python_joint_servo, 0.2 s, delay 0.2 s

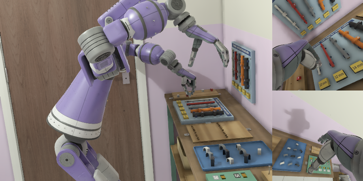R joints 41 112 9 110 97 -76 39, 422 -414 359, 0 0 -100, 96 -29 0, 96, tips 15 -12 123, 21 106 124, 4 106 125, -13 107 122. L joints 86 82 -76 123 50 -55 52, 465 317 63, 0 0 -100, -100 1 0, 0, tips 15 -36 124, 16 -59 126, 6 -44 64, -10 -42 57. Torso joints 442. Base. Camera 154 -1756 626, 1 97 -25, 100 -3 -8
right.servo_j([0.712, 1.953, 0.159, 1.920, 1.684, -1.334, 0.688])
right.gripper.move(0.096)
right.move_thumb(0.015, -0.012, 0.123)
right.move_index(0.021, 0.106, 0.124)
right.move_middle(0.004, 0.106, 0.125)
right.move_ring(-0.013, 0.107, 0.122)
left.servo_j([1.508, 1.427, -1.322, 2.139, 0.879, -0.953, 0.913])
left.gripper.move(0.000)
left.move_thumb(0.015, -0.036, 0.124)
left.move_index(0.016, -0.059, 0.126)
left.move_middle(0.006, -0.044, 0.064)
left.move_ring(-0.010, -0.042, 0.057)
torso.move(0.442)
base.move(0.000, 0.000, 0.000)

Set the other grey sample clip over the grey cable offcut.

left.servo_j([1.594, 1.164, -1.398, 2.171, 0.747, -1.172, 1.138])
left.move_thumb(0.015, -0.043, 0.122)
left.move_index(0.017, -0.052, 0.124)
left.move_ring(-0.010, -0.041, 0.058)
